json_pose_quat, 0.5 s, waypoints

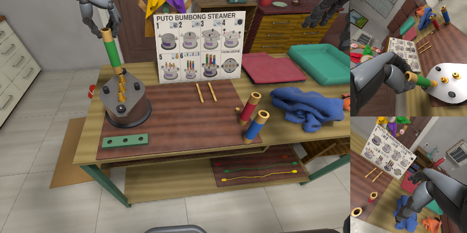R 495 -381 1162, 0 0 -100, 100 0 0, 96, tips 17 -13 122, 29 106 123, 6 107 125, -18 107 121. L 646 171 1112, 17 7 -98, -34 94 1, 22, tips 17 -27 123, 25 -67 125, 6 -64 124, -14 -59 121. Camera 127 -5 1327, 64 -4 -77, -6 -100 0
{"right": {"position": [0.495, -0.381, 1.162], "rotation": [0.000, -0.707, -0.707, 0.000], "gripper": 0.096, "thumb": [0.017, -0.013, 0.122], "index": [0.029, 0.106, 0.123], "middle": [0.006, 0.107, 0.125], "ring": [-0.018, 0.107, 0.121]}, "left": {"position": [0.646, 0.171, 1.112], "rotation": [0.089, -0.170, 0.981, 0.019], "gripper": 0.022, "thumb": [0.017, -0.027, 0.123], "index": [0.025, -0.067, 0.125], "middle": [0.006, -0.064, 0.124], "ring": [-0.014, -0.059, 0.121]}}

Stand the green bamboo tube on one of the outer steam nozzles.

{"right": {"position": [0.495, -0.382, 1.162]}, "left": {"position": [0.644, 0.165, 1.105], "gripper": 0.008, "thumb": [0.019, -0.044, 0.119], "index": [0.024, -0.054, 0.121], "middle": [0.006, -0.060, 0.122], "ring": [-0.014, -0.060, 0.121]}}
